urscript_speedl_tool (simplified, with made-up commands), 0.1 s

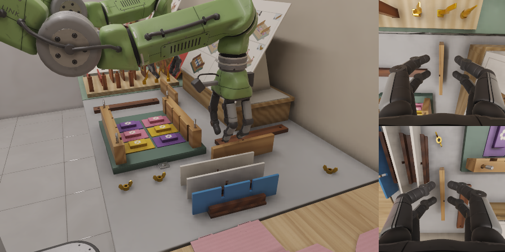R 89 320 603, 0 100 0, -39 1 92, 23, tips 19 -20 146, 18 19 147, -18 19 147, -18 -19 147. L -97 321 1079, 0 100 0, 93 0 37, 48, tips 18 32 146, 18 -32 146, -18 -32 147, -18 32 147. Base. Camera 407, 0 45 89, 100 1 0

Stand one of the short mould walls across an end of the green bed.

right: speedl(in_tool([0.000, 0.005, 0.070, 0.00, 0.00, 0.00]), a=5)
right: rq_move(209)
right: set_thumb([0.000, 0.000, 0.000])
right: set_index([0.000, 0.000, 0.000])
right: set_middle([0.000, 0.000, 0.000])
right: set_ring([0.000, 0.000, 0.000])
left: speedl(in_tool([0.000, 0.000, 0.000, 0.00, 0.00, 0.00]), a=5)
left: rq_move(159)
left: set_thumb([0.000, 0.000, 0.000])
left: set_index([0.000, 0.000, 0.000])
left: set_middle([0.000, 0.000, 0.000])
left: set_ring([0.000, 0.000, 0.000])
set_base([0.000, 0.000, 0.00])
